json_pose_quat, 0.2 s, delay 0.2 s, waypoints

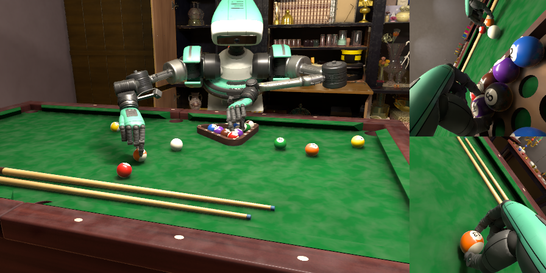R 803 -316 39, 12 4 -99, 92 37 12, 22, tips 15 20 124, 15 70 125, 7 44 68, -10 40 60, -21 39 55. L 556 -7 33, 53 6 -85, -67 63 -38, 23, tips 16 -20 124, 16 -70 126, 7 -45 63, -11 -42 56, -22 -42 51. Base. Camera 1824 -43 396, -95 -6 -29, -6 100 -2
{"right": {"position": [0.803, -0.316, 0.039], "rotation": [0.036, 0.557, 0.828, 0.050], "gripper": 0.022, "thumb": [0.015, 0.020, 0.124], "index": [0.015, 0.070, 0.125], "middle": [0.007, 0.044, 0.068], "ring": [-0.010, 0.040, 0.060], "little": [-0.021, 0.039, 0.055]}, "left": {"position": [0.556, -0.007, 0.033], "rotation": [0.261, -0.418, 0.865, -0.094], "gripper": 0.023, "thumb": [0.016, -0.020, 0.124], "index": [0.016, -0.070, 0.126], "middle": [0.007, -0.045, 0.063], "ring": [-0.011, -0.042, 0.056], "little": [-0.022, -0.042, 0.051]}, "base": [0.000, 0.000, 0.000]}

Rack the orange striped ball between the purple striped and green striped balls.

{"right": {"position": [0.771, -0.278, 0.089], "rotation": [0.037, 0.554, 0.830, 0.050], "gripper": 0.007, "thumb": [0.016, 0.036, 0.121], "index": [0.017, 0.056, 0.122], "middle": [0.007, 0.044, 0.063], "ring": [-0.010, 0.041, 0.057], "little": [-0.021, 0.041, 0.051]}, "left": {"position": [0.556, -0.007, 0.043], "rotation": [0.264, -0.421, 0.863, -0.089], "gripper": 0.027, "thumb": [0.016, -0.017, 0.124], "index": [0.015, -0.073, 0.126], "ring": [-0.010, -0.042, 0.057], "little": [-0.021, -0.041, 0.052]}}
